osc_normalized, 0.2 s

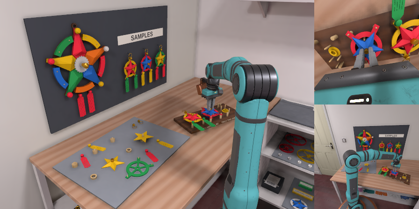R 296 -546 76, 1 0 -100, 60 80 0, 13. Camera 85 719 708, 36 -82 -44, -92 -39 -1

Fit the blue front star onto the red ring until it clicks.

[0.000, -0.001, -0.052, 0.000, 0.000, 0.000, 0.87]
